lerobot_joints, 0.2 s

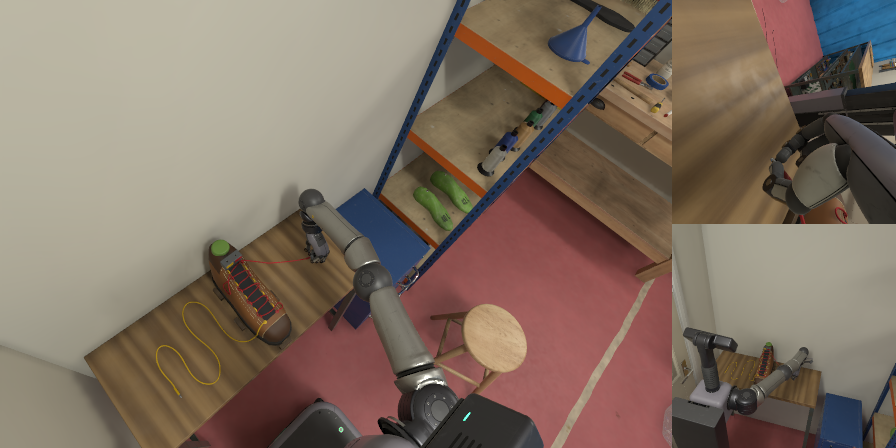R joints 90 29 55 24 133 109 -18, 530 -304 59, 11 33 -94, -99 -3 -13, 0, tips 15 30 91, 16 43 91, 5 37 54, -8 36 48. Torso joints 783. Base. Camera 251 88 1043, 27 -46 -84, -68 -71 17
{"j1.pos": 89.7, "j2.pos": 29.5, "j3.pos": 54.7, "j4.pos": 24.5, "j5.pos": 132.5, "j6.pos": 108.8, "j7.pos": -17.7, "grip.pos": 0, "thumb_x.pos": 15.3, "thumb_y.pos": 29.8, "thumb_z.pos": 91.4, "index_x.pos": 15.9, "index_y.pos": 43.4, "index_z.pos": 91.4, "middle_x.pos": 5.5, "middle_y.pos": 37.4, "middle_z.pos": 53.8, "ring_x.pos": -8.4, "ring_y.pos": 35.7, "ring_z.pos": 47.9, "t1.pos": 783.3, "forward.pos": 0.0, "left.pos": 0.0, "turn_left.pos": 0.0}

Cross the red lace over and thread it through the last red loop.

{"j1.pos": 83.4, "j2.pos": 21.6, "j3.pos": 48.2, "j4.pos": 5.2, "j5.pos": 137.9, "j6.pos": 115.9, "j7.pos": -26.0, "grip.pos": 0, "thumb_x.pos": 16.2, "thumb_y.pos": 34.7, "thumb_z.pos": 89.2, "index_x.pos": 16.9, "index_y.pos": 40.4, "index_z.pos": 89.4, "middle_x.pos": 5.5, "middle_y.pos": 37.5, "middle_z.pos": 53.8, "ring_x.pos": -8.3, "ring_y.pos": 35.7, "ring_z.pos": 47.8, "t1.pos": 782.4, "forward.pos": 0.0, "left.pos": -0.2, "turn_left.pos": 0.0}
